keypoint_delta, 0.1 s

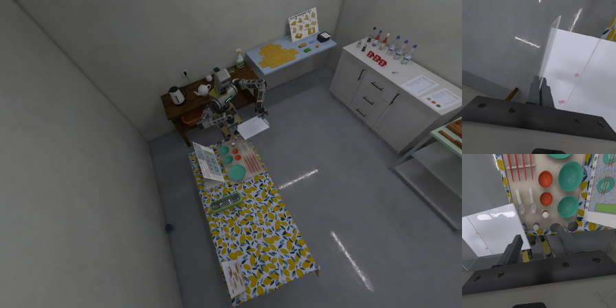R -214 1438 1135, 0 100 0, -88 0 -48, 69. L 86 1562 1348, 17 98 9, -85 19 -49, 2. Base. Camera 1770, -14 85 51, 99 16 0

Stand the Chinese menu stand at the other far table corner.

R500500500500500501500499501 L501499501501499500493501496 B500500439
